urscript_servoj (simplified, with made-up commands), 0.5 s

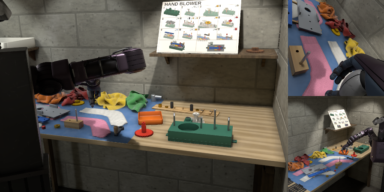R joints 36 100 -50 133 54 -50 59, 380 -345 134, -1 0 -100, 99 -12 -1, 20, tips 13 23 105, 20 56 105, 5 56 105, -8 33 56, -18 33 50. Torso joints 637. Base. Camera -992 -181 579, 91 -28 -29, -31 -95 -4
servoj([0.6276, 1.7489, -0.8799, 2.3217, 0.9494, -0.8793, 1.0237])
rq_move(193)
set_thumb([0.013, 0.023, 0.105])
set_index([0.020, 0.056, 0.105])
set_middle([0.005, 0.056, 0.105])
set_ring([-0.008, 0.033, 0.056])
set_little([-0.018, 0.033, 0.050])
set_torso([0.637])
set_base([0.000, 0.000, 0.0000])

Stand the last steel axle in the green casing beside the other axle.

servoj([0.7109, 1.3228, -0.7653, 2.2695, 0.8934, -1.2558, 0.9309])
rq_move(192)
set_base([0.000, 0.000, 0.0002])
